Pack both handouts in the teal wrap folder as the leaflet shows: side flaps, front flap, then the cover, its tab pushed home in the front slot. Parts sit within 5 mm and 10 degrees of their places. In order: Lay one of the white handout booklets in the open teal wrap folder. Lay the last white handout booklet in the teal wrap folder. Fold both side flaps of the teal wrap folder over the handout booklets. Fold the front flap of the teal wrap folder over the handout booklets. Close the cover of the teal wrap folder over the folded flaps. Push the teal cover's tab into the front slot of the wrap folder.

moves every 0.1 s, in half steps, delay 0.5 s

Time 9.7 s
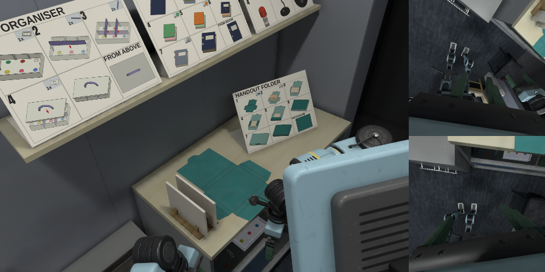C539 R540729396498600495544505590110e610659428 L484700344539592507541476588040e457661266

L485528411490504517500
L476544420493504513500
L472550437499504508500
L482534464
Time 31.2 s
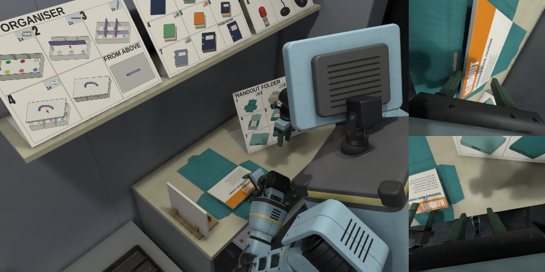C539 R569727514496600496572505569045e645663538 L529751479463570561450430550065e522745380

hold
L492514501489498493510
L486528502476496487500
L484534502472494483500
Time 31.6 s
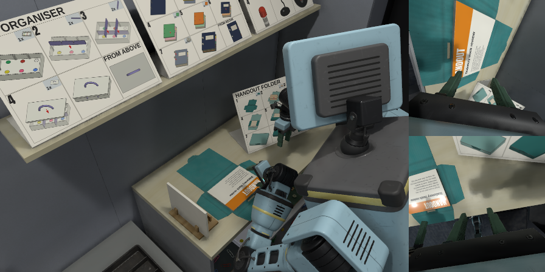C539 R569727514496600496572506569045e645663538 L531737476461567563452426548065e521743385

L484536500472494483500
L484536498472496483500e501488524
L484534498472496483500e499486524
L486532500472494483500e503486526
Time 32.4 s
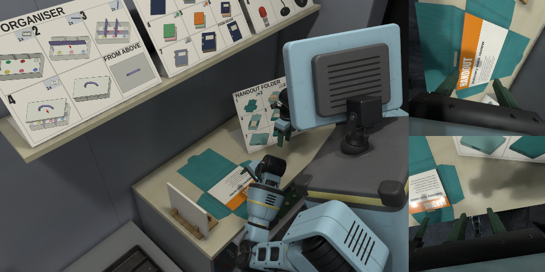C539 R569727514496600496572505569045e645663538 L527746476469585543441447561075e523741391

L496520500
L500518502500500500500
L498516502
L495510505
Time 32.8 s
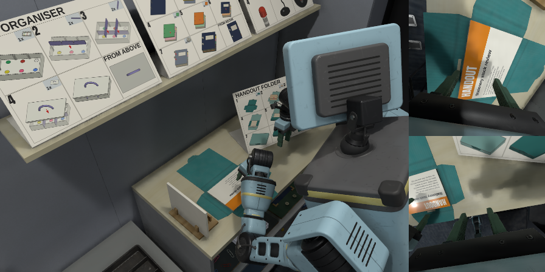C539 R569727514496600496572505569045e645663538 L524753476480595523433470568075e524738397

L491504507
L493500507
L495500505
L495500505
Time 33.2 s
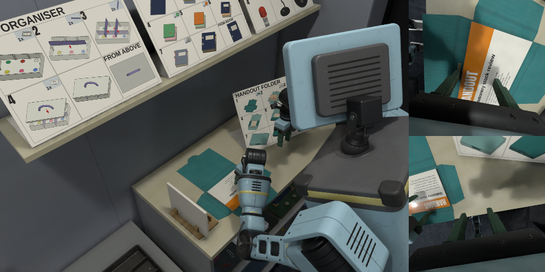C539 R569727514496600496572505569045e644663538 L523757476484597516430478568075e525737398

L495500507
L497500506
L497500504
hold
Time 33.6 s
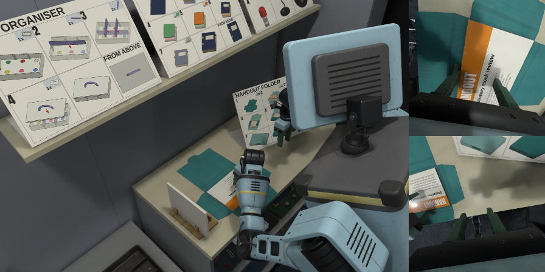C539 R569727514496600496572505569045e645663538 L521759477484597516431478568075e524737398

L498498500
L502494498
L505484495
L505460495e491488509
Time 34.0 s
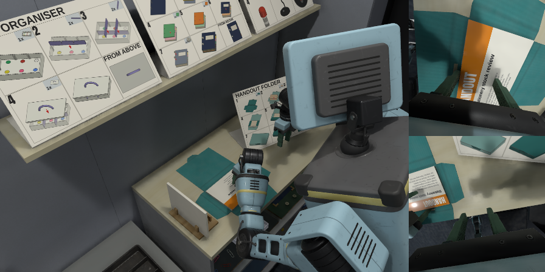C539 R569727514496600496572505569045e645663538 L521759479484597516431478568075e524736399

L502442498e476474515
L500458500e479478513
hold
hold
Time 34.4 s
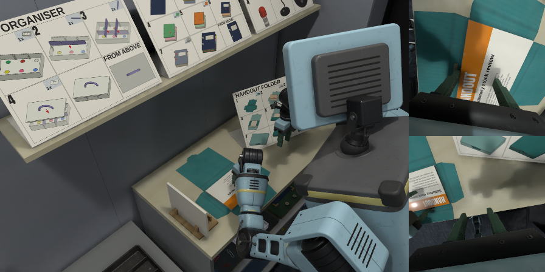C539 R569727514496600496572505569045e645663538 L520758479484597516431478568075e524736399

hold
R500498500 L500498500
R498486500e502526502 L498484500e502486500
R498466500502500502500e504544502 L498464502502500502500e512470501
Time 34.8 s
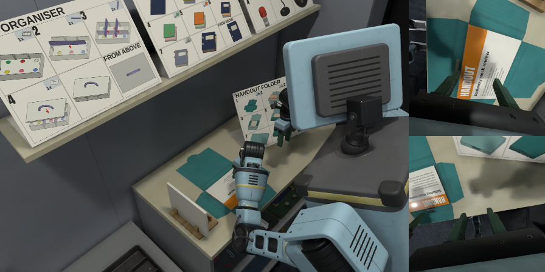C539 R569727514496600496572505569045e645663538 L521749478484597516431477568075e521732402

R500458500e504538498 L498454502e524460499
R500462500e501530492 L500462500e536464498
R500476498e497536490 L502478498e540476499
R502498498498500498500e495548491 L504500498498500498500e532496500
R502508500e495538495
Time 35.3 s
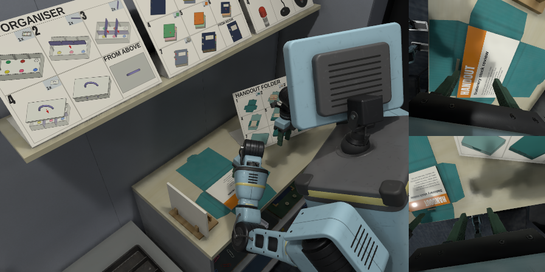C539 R569725514496600496572505570045e645665538 L521746478484597516431477568075e521731402

hold
hold
hold
R515508490 L490492487498516498465e460486485
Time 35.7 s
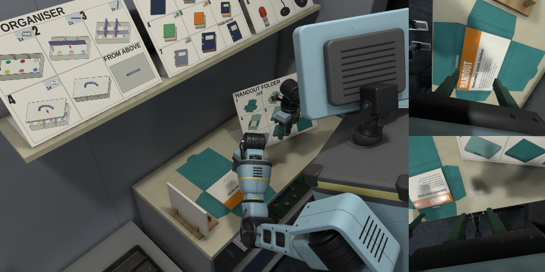C539 R569717514495600497572505570045e645673536 L521739478484597517431477568075e528724402

R528518481500502500500 L481484472496530497500e432478472
R534520478500504500500 L474478465494534497500e430476470
R536520478500504500500 L478480466494534497500e442476473
R536520480500504500500 L478480470495534495500e448476472
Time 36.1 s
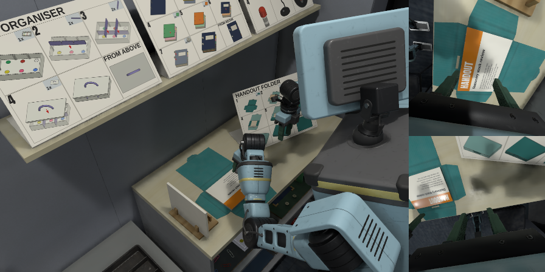C539 R569718514496600496572505570045e644678536 L521740478484597516431478568075e530724402

R536520480 L478480470495534495500e454476473
R536522478500504498500 L478482466493534495500e456476473
R536520478 L476478467494534497500e458474473
R536520478500504500500 L476480467494534497500e461474475
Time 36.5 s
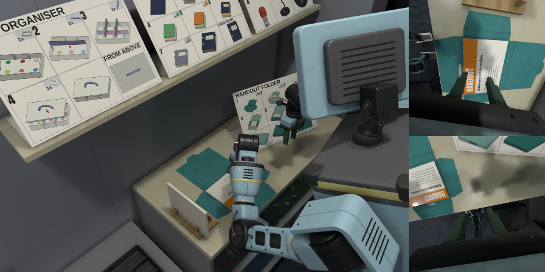C539 R575722510496600497573505568045e649678535 L517737472489598515446481582040e519721397

R534520478 L478480468493534495500e458470473
R534520478498502500500 L478482468495534495500e458464471
R532518480498504500500 L476480469496534497500e458460469
R521512487 L476480467494534497500e460456471
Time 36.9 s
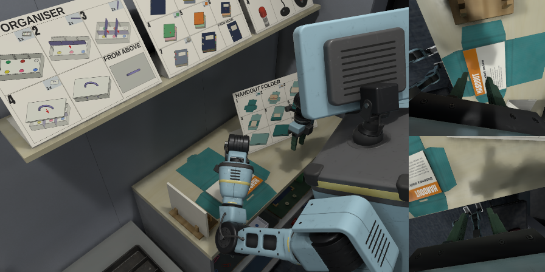C539 R583727505496600497575505566045e656678534 L512732466496599513468486594040e508716391

L476480467493534495500e462456470
L476480467495532495500e466456470
L476482467495534495500e468456470
L478480468494534497500e473454473
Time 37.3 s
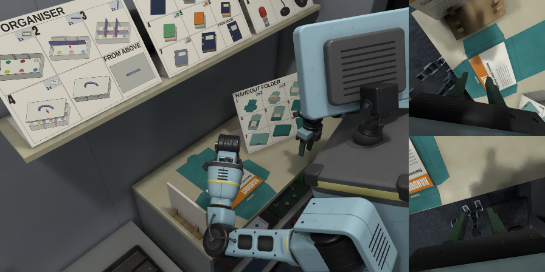C539 R590731500496600497576505565045e662678533 L507728459502600510493490599040e499709385

L478480468494532497500e475456475
L476478469495532495500e477456473
L476480465493534495500e479456472
R500498500 L476478465494534497500e483454474
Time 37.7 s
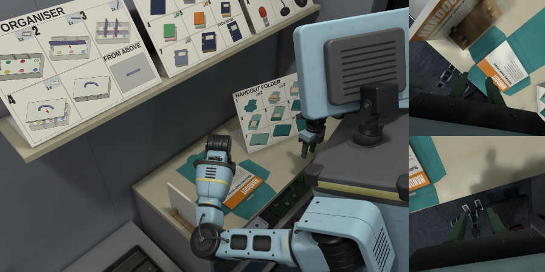C539 R592732499496600496577505564045e665677532 L502724451507600505518494598040e491700379

L476480467496534497500e485456476
L476480469496534497500e487456477
L476482467493532495500e487458479
L476480467493532495500e489458479
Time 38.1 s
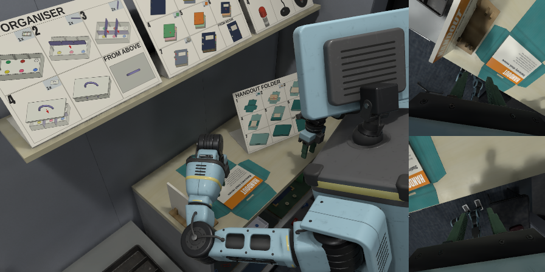C539 R592732499496600496577505564045e665678532 L497719444510599499543497590040e485690373

L478482470496530497500e492462481
L486486482498520498500e497474488
hold
hold
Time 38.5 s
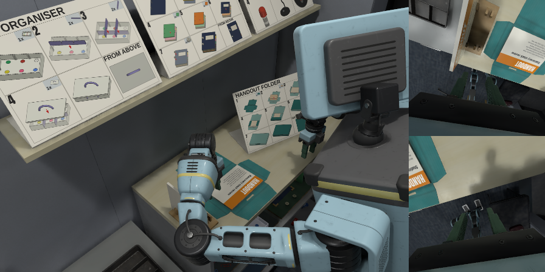C539 R592732499496600496577505564045e665677532 L492715437511599492564499576040e482680367

hold
hold
L500500500 B501500500
B502500501
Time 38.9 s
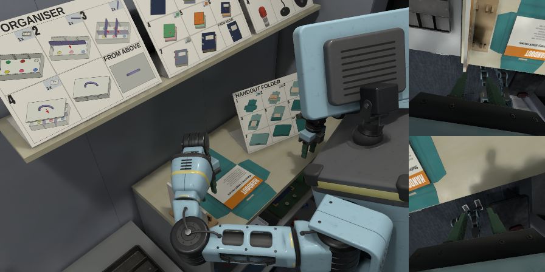C539 R592732499496600496577505564045e665677532 L488712432511598487577499564040e480673364

B503499502
B504499502
B506499503
B507498504
B508498504
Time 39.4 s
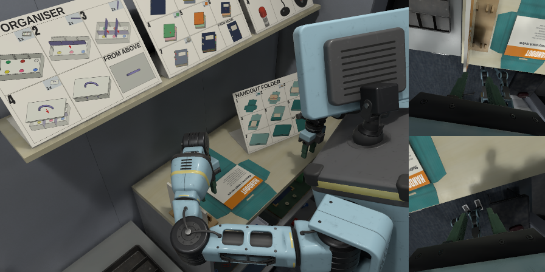C539 R592732499496600496577505564045e665677532 L488712432511598487577500564040e480673364

B508498504
B509498505
B510498505
B510498505
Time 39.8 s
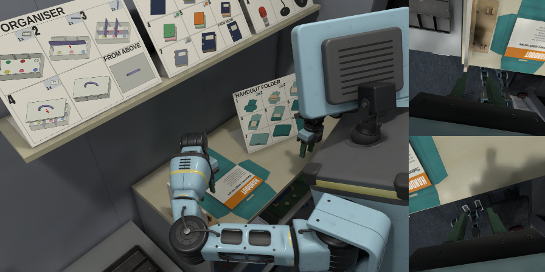C539 R590732500496600496576505564045e662677534 L487712433511598487577500564040e479673364

B510498505
B510497506
B510497506
B510498505
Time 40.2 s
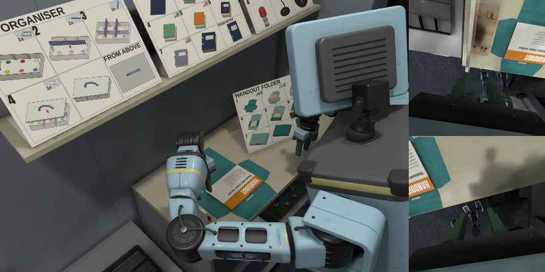C539 R586732503496600496575505565045e658677537 L484712434512598487576500565040e477673365

B509498504
B508498504
B507498504
B507499504
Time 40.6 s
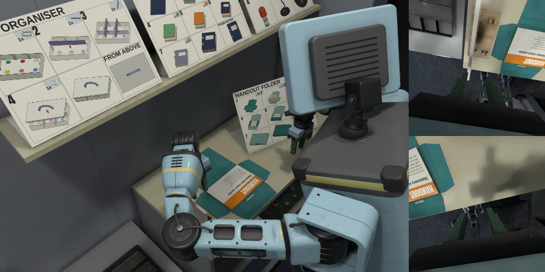C539 R581732506496600496574505567045e653677542 L480712435512598487575500567040e475673367

B506499503
B505499503
B503499502
hold
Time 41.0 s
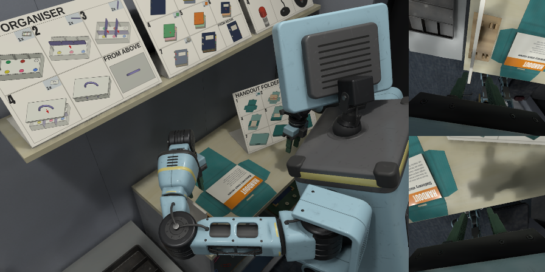C539 R577732509496600496573505568045e648677545 L477712437512598487574500568040e473673368

B501500500
hold
B502500501
B502499502
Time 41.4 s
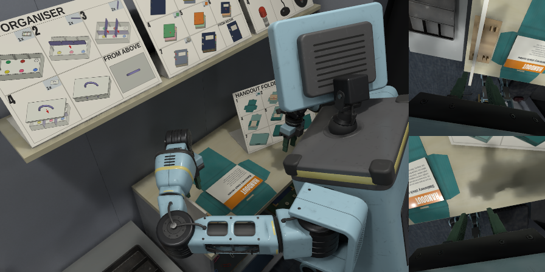C539 R574732511496600496573505568045e645677548 L475712437512598488573500568040e471673369

B503499502
B504499502
B505499502
B505499502
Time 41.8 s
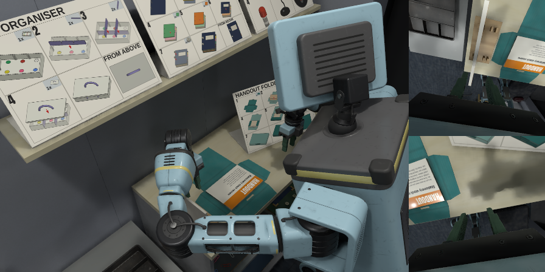C539 R574732511496600496573505569045e644677548 L475712438512598488573500569040e471673369

B505499502
B504499503
B504499503
B504499502
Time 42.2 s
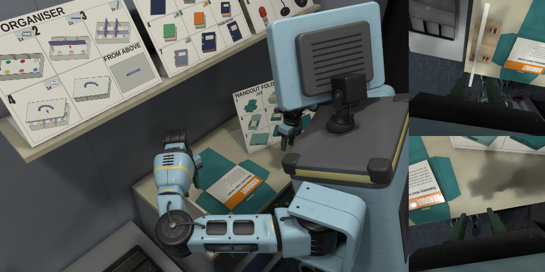C539 R573732512496600496572505569045e643677549 L474712438512598488572500569040e470673369

B503499501
B502499501
hold
hold
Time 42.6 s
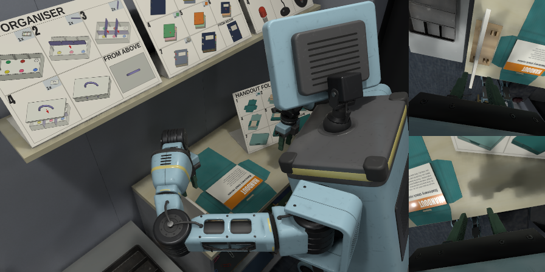C539 R570732513496600496572505570045e640677551 L472712439512598488572500569040e469673370

hold
L500520496e499498492
L501540492500498500500e500498486
L501548490e500506486
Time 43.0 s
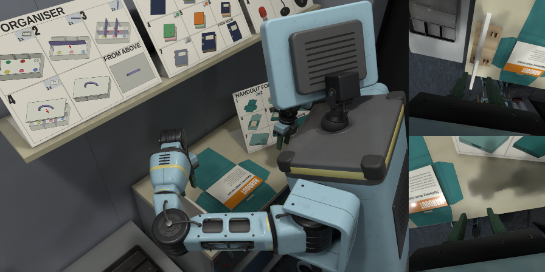C539 R569732514496600496571505570045e639677553 L471712439513598488572500570040e468673370

L501546492
L501540494
L500526498
L500522500
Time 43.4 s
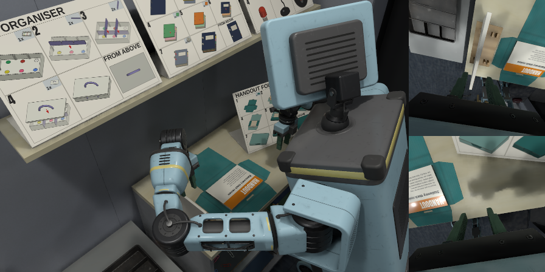C539 R569732514496600496571505570045e639677553 L471713439512598488572500570040e468673370

L500524500
L500522500
L500520500
L500512500
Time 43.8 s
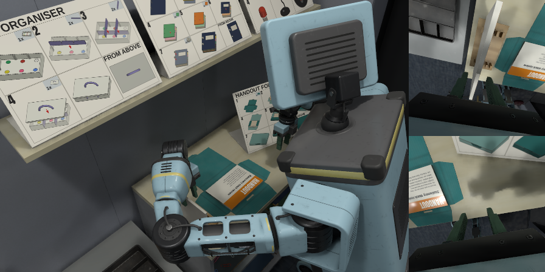C539 R569732514496600496571505570045e639678553 L471723437513598488571500570040e468675367

hold
L500500500
L500500500500500500460
hold
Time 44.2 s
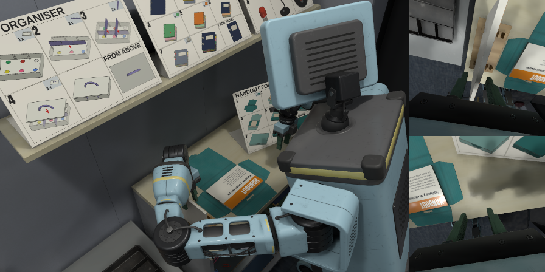C539 R569732514496600496571505570045e639677553 L471728437513598488571500570040e469678367

hold
hold
hold
hold
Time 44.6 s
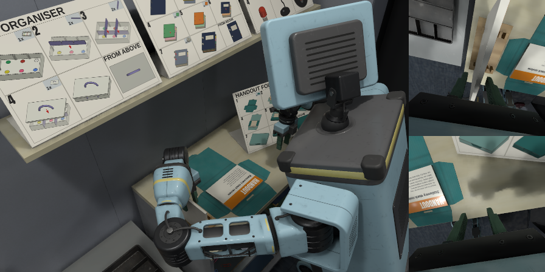C539 R569732514496600496571505570045e639677553 L471730437513598488571500570040e469678367

hold
hold
L500486502
L500472502
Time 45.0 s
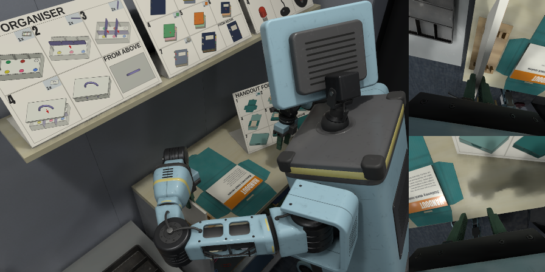C539 R569732514496600496571505570045e639677553 L471730437513598488571500570008e469678367

L500462500
L500460500
L500440500e496464502
L502426504502496502500e496442500
L517450520508486503500e498458500
L533490536516476502500e500492500
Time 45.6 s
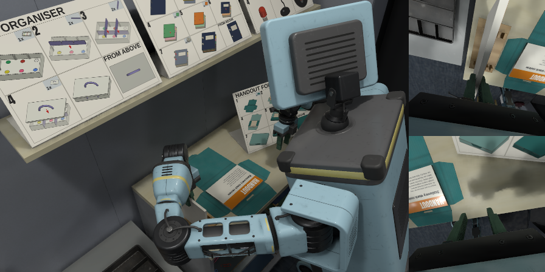C539 R569732514496600496571505570045e639677553 L471726437512598488571500570008e469677367

L539510544520474502500
L536508544520474502500
L529508537516478502500
L522506530514482502500
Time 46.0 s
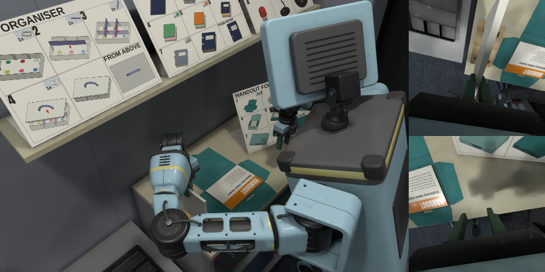C539 R569732514496600496571505570045e639677553 L471713438512599490569499572008e468669367

L519504528512486503500
L517504528512486503500e501518506
L523504538517480504500
L528506545521476504500
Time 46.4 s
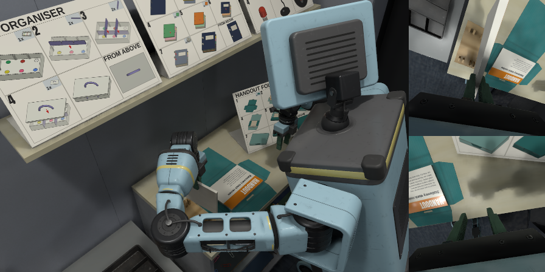C539 R569732514496600496571505570045e639677553 L479715447511599505554489583008e468670367

L528504551523476503500
L528504551525476503500
L528504551525476503500
L526504549525476503500
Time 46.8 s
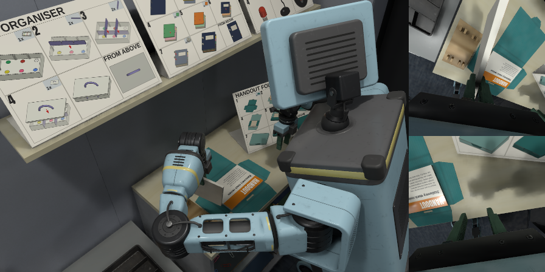C539 R569732514496600496571505570045e639677553 L483716453508598517544482588008e468673368

L526504549527476503500
L526504549527478503500e507520521
L526506547527478503500e507522525
L525506543527478503500e509530525
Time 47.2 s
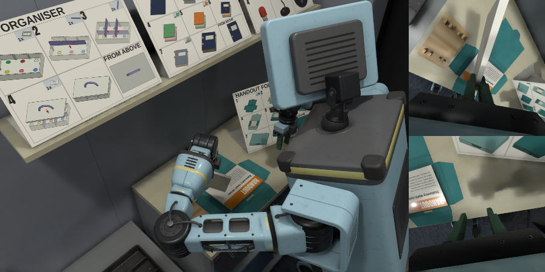C539 R569732514496600496571505570045e639677553 L490717464500594534528467590008e469677372

L527508539526476501500e513538525
L529506537526478501500e517540524
L530510533526478501500e521546524
L532514528528476499500e523554523
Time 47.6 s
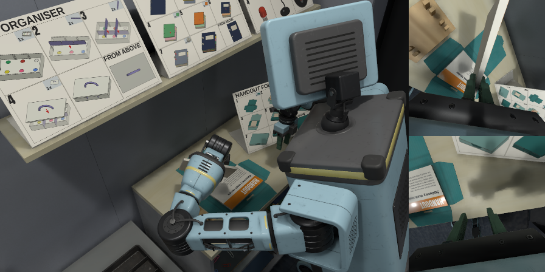C539 R569732514496600496571505570045e639677553 L495718475491586551513450586008e470682376

L535516522528476499500e527556521
L536520516526478499500e532562518
L538518512526478499500e544574513
L541526503526476499500e558592509
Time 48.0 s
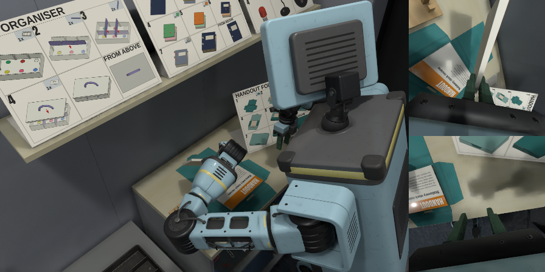C539 R569732514496600496571505570045e639677553 L501720484480574564499435576008e473689382

L544526497526476499500e575602501
L547530492526474497500e592610491
L547528488526474497500e601602484
L544530485522476497500e600586478
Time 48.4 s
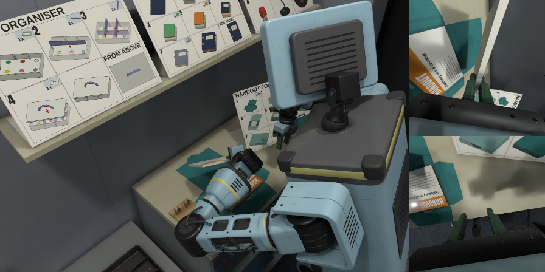C539 R569732514496600496571505570045e639677553 L509724488469561573486421559008e479701387

L527518487512486501500e565550484
L509504495504496502500
hold
hold
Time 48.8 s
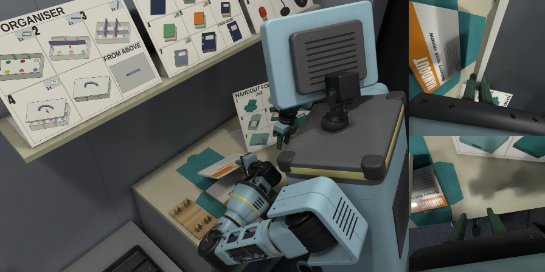C539 R569732514496600496571505570045e639677553 L518730487456547577474412540008e495723387

hold
hold
L500518500e518514486
L500536498500498500500e535526474
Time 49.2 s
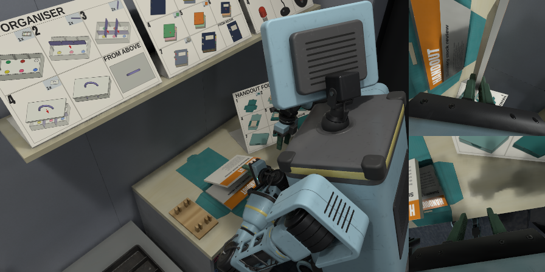C539 R569732514496600496571505570045e639677553 L523733485450542576470409530008e508735383

L502544498e541528471
L500540498e539524473
L500530498e534518478
L500520500e524514485
L500512500e521510489
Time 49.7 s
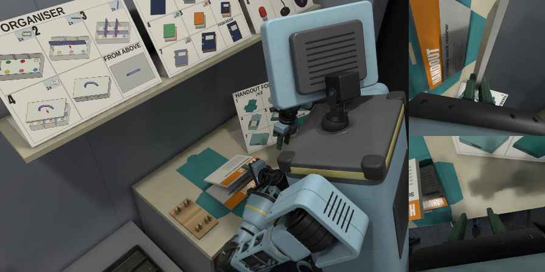C539 R569732514496600496571505570045e639677553 L523735485450542576470409531008e510736382

L500512500500500500516e519508492
hold
L498500502498500496533
L496500502489498489500
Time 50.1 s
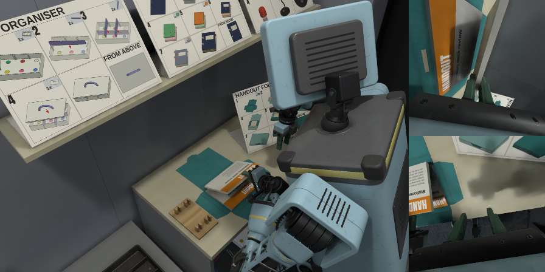C539 R569732514496600496571505570045e639677553 L523743485450542575470410530008e518741377

L497504504481498480521
L498514504477500477500
L498522500475500475505e493492529
L500526498475500475500e493492527
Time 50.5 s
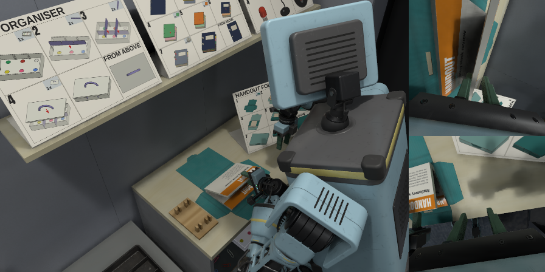C539 R569732514496600496571505570045e639677553 L523746485450542575470410530025e521742375

R498502500500500500460 L503524496477500477500e499494524
R486514500496500502460 L507516493482500482500
R471524497493500507460 L511506491488502487500
R466528498493500509500 L511502491
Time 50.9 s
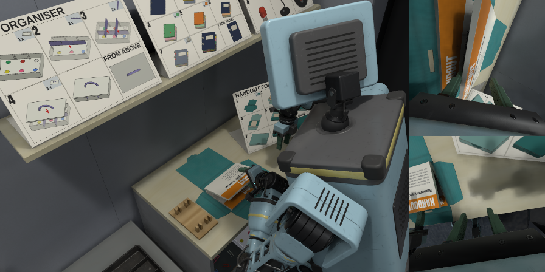C539 R569732514496600496571505570045e639677553 L522747486455557569459418541060e522742379

R466530498493500509500 L511500489498500498500
R465530496493500507500 L509500489
R466530498493500509500 L507500493
R466530498491500509500 L507500493
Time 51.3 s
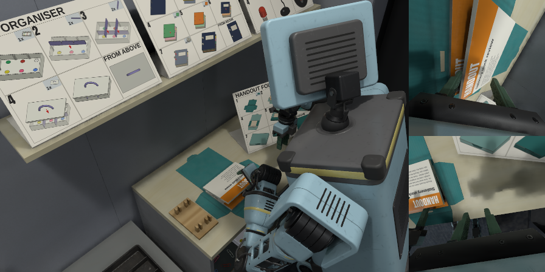C539 R568733514496600495571507570027e638678553 L523752485466574558447434553065e521741384

R466530498491500509500 L507498493500500500510
R466530498493500509500 L505482493498500498500
R464530498493500509500 L503470496493500495520
R466528498493500507500 L498482496485498492500e494490533
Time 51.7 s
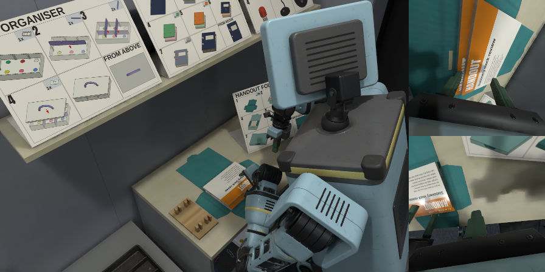C539 R560740514490599490571515569000e635682553 L525752482469577556445437555065e522741384

R466528498493502507500 L489502495476494489500
R466528500493502509500 L485510494475494489500
R468528500493500509500 L485510494475496489500
R480518498 L487510493475496489500
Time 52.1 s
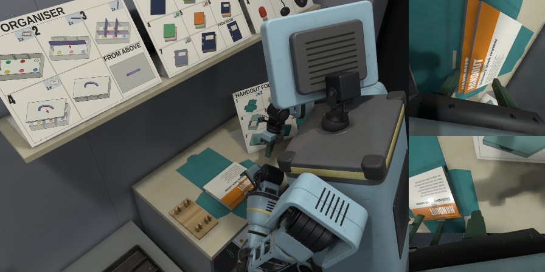C539 R552746513483597484569523568000e632686552 L527751481469577556445438555075e523742384

R494504499498500502500 L489510493475494489500
L487510492473494489500
L487510493475496489500
L492506497485498494500
